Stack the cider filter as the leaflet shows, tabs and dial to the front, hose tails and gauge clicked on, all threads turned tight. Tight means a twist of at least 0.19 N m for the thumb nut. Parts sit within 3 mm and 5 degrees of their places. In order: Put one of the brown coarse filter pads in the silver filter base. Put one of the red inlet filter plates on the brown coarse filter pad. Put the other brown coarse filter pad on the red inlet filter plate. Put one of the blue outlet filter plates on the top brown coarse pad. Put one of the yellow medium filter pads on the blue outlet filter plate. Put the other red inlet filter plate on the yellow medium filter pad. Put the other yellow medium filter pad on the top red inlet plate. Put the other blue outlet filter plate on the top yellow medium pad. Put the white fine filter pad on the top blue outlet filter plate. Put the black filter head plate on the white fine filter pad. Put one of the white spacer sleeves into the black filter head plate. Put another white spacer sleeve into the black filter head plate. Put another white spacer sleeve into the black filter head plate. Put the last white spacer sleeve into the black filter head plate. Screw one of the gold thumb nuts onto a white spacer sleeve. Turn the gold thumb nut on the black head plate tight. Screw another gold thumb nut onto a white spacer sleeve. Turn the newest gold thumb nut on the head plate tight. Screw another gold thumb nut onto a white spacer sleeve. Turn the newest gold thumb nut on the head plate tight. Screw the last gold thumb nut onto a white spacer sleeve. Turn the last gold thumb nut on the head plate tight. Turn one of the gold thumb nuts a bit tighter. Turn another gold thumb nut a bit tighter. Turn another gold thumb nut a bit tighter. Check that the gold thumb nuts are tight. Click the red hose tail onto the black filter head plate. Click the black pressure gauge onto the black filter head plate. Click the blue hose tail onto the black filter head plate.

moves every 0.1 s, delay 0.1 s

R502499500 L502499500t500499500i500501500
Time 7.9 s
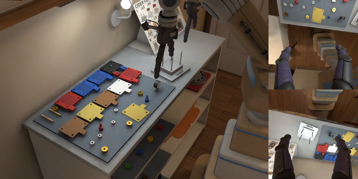C539 R563656545500600500459500409126t500426646i500574647e612573570 L527642460500600500541500591126t500575646i500426647e554566411

L499502502500500501500t500488500i500512500
L495507505501501502500
R501499500 L488515510502501503500t500489500i500511500
L481525515503502505500t500493500i500511500
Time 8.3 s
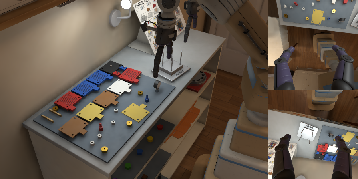C539 R563656545500600500459500409126t500426646i500574647e612573570 L525645462499600501542500591110t500564646i500437647e553566412

L475531519504503507500t500494500i500511500
L473534521505503508500t500495500i500511500
L473534522505503508500t500494500i500511500
L473534522504503509500t500493500i500511500
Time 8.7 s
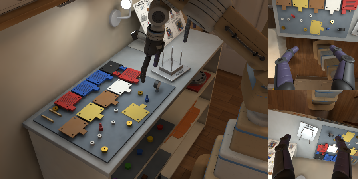C539 R563656545500600500459500409126t500426646i500574647e611573570 L513659470490599506545499589090t500556646i500449647e546574417

L473534522505503509500t500492500i500511500
L474533521505502508500t500492500i500511500e484531513
L472535521505503509500t500492500i500512500
L472534521505503509500t500492500i500512500e487535515
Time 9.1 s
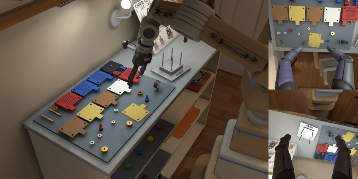C539 R563656545500600500459500409126t500426646i500574647e612573570 L501674480479597512549499587067t500546646i500462647e540585424

L473534521505503509500t500493500i500511500e488538515
L474534521505503508500t500489500i500506500
L474533520505503508500t500488500i500504500
L474533521505503509500t500488500
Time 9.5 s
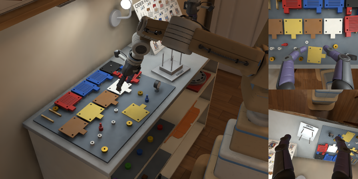C539 R563656545500600500459500409126t500426646i500574647e612573570 L487692491469593520553499585043t500533647i500474647e535604433

L479525517504502507500t500490497i500517495e499533515
L486517511503501505500t500496500i500501500e500526511
L493509506t500499500e499516507
L498502502501500502500
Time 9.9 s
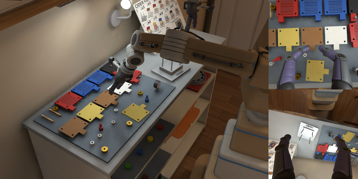C539 R563656545500600500459500409126t500426646i500574647e612573570 L480700496463590524555500584027t500525646i500481646e534612437

hold
L501498499
hold
L501502499
L502506498
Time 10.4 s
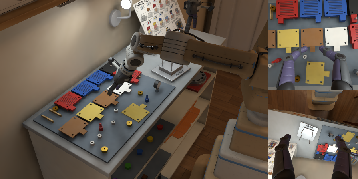C539 R563656545500600500459500409126t500426646i500574647e612573570 L479701496462589525555500584033t500525646i500476647e534614437

L503514496
L502524495
L502527495
L502521497
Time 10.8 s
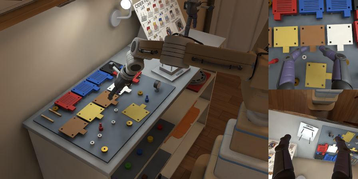C539 R563656545500600500459500409126t500426646i500574647e612573570 L479708495462589524555500584033t500525646i500476647e534618438

L502515499
L502510500
L502505499
hold
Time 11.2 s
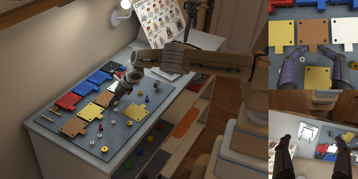C539 R563656545500600500459500409126t500426646i500574647e612573570 L480716495463589525555500584033t500525646i500476647e535624439

hold
Lt500495500i500506500
hold
Lt500495500i500506500
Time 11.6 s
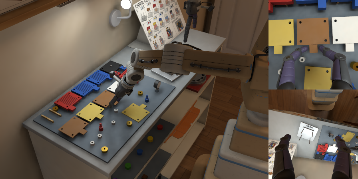C539 R563656545500600500459500409126t500426646i500574647e612573570 L479716495462589525555500584028t500523646i500478647e535625439

Lt500495500i500506500
Lt500495500i500506500
Lt500492497i500513495
Lt500478490i500533482
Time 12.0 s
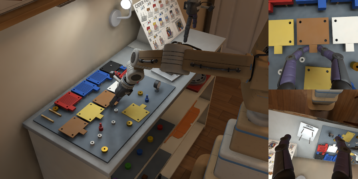C539 R563656545500600500459500409126t500426646i500574647e612573570 L480716495462589525555500584020t500519647i500482648e535624439

Lt500466479i500548464
Lt500464477i500550461
Lt500463476
Lt500464477
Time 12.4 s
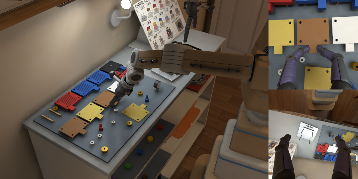C539 R563656545500600500459500409126t500426646i500574647e612573570 L479716495462589525555500584016t500517645i500484646e535624439

Lt500465478i500550461
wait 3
L502497499
L503497499
hold
hold
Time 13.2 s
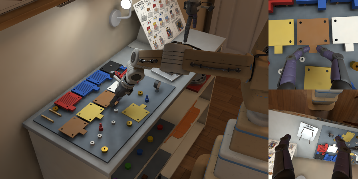C539 R563656545500600500459500409126t500426646i500574647e612573570 L480716495462589525555500584016t500517645i500484646e535624438

L502492499
L502484499
L501475499
L503466499
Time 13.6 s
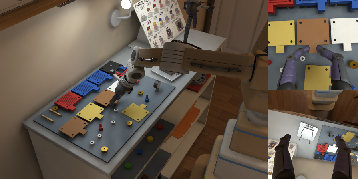C539 R563656545500600500459500409126t500426646i500574647e612573570 L480713494462589525555500584016t500517645i500484646e534622437

L508458495500500500500
L514456489500499500500
L523466482500493500500
L532479476500486501500
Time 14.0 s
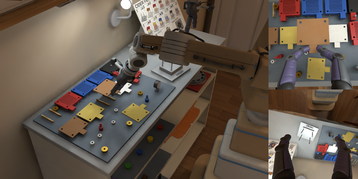C539 R563656545500600500459500409126t500426646i500574647e612573570 L483697492461589525554500584016t500517645i500484646e533609431

L538487472500484501500
L541489469500484500500
L542490468500484500500
L540491468500484501500e503488497
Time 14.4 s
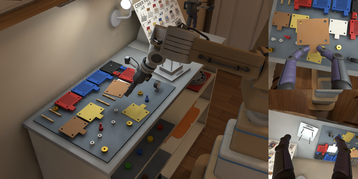C539 R563656545500600500459500409126t500426646i500574647e612573570 L498690480455588517535500594016t500517645i500484646e533602421

L533492465499487501500e503487493
L526493461499492500500e502490483
L516495457499495499500e501494471
L508496457
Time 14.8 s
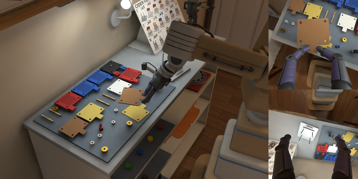C539 R563656545500600500459500409126t500426646i500574647e611573570 L512686465452587510518499598016t500517645i500484646e534596416

L504498467
L503499479
L502498491
hold
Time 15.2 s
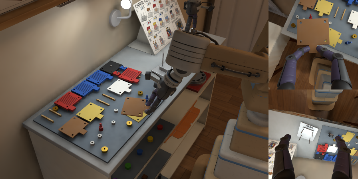C539 R563656545500600500459500409126t500426646i500574647e611573570 L514686451452587508516499599016t500517645i500484646e535596403

hold
hold
hold
hold
hold
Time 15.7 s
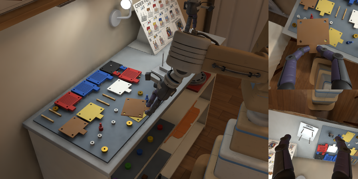C539 R563656545500600500459500409126t500426646i500574647e611573570 L514685450452588508516500599016t500517645i500484646e535596402

L501499501
hold
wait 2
B500499497
B499495488
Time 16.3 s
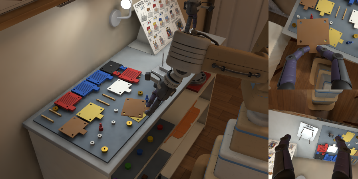C539 R563656545500600500459500409126t500426646i500574647e611573570 L514686450452588508516500599016t500517645i500484646e535596402

B497490475
B496485461
B495480450
B493476439
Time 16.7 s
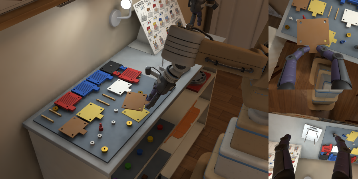C539 R571656553500600500453500412126t500426646i500574647e621573576 L515686462453588511523500597016t500517645i500484646e533596414

B492473432
B491472428
B491470424
B491470425
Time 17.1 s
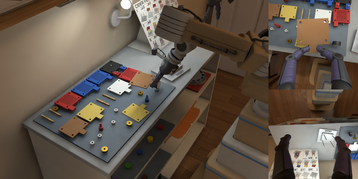C539 R595656574500600500436500423126t500426646i500574647e649573585 L523686496456588520542500591016t500517645i500484646e531596444

B492472430
B493475435
B493478443
B494481452
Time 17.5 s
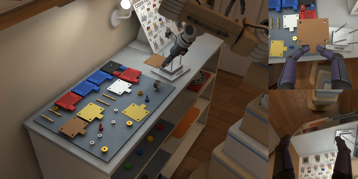C539 R626656590500600500421500438126t500426646i500574647e681573589 L539685529461588529560500580016t500517645i500484646e535596476

B496486466
B498491479
B499496491
hold
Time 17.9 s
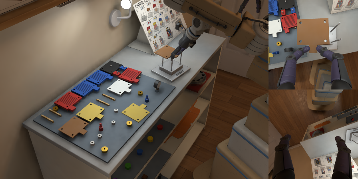C539 R644656595500600500415500447126t500426646i500574647e698573589 L550685545465588533569500573016t500517645i500484646e540596493

hold
hold
hold
hold
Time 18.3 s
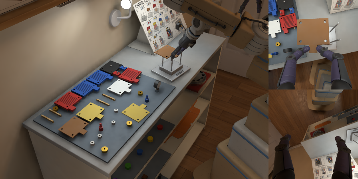C539 R644656595500600500415500448126t500426646i500574647e698573589 L550686545465588533569500572016t500517645i500484646e540596493

L504499502
L506499506
L511500512499499501500
L515501517
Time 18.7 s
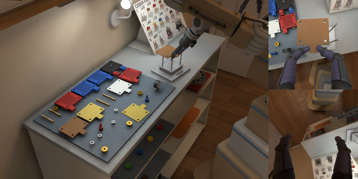C539 R644656595500600500415500448126t500426646i500574647e698573589 L551686546465588533569500572016t500517645i500484646e541596495

L517502518
L516501517500499500500e518497523
L512501512e517493518
L507502507e512497512
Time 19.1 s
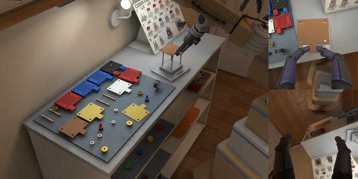C539 R644656595500600500415500448126t500426646i500574647e698573589 L557687554464588532568501574016t500517645i500484646e548595506

L503504503500500500500
L501505500
hold
hold
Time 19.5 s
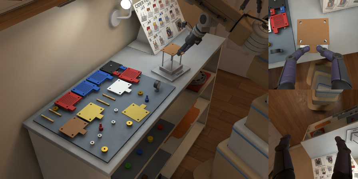C539 R644656595500600500415500448126t500426646i500574647e698573589 L558689556463588531567502574016t500517645i500484646e551595509

hold
L501499499
L501500499
L501502499
L501504499
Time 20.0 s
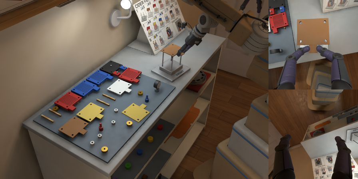C539 R644656595500600500415500448126t500426646i500574647e698573589 L558690556464588531567502574016t500517645i500484646e551595509

L501507499
L501511499
L501517499
L501523499
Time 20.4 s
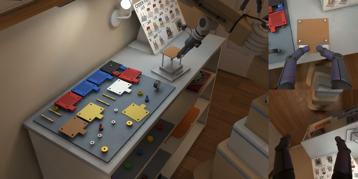C539 R644656595500600500415500448126t500426646i500574647e698573589 L558693556464588531567502574016t500517645i500484646e551598510

L501526499
L501526499
L501523499
L501520499e496524501
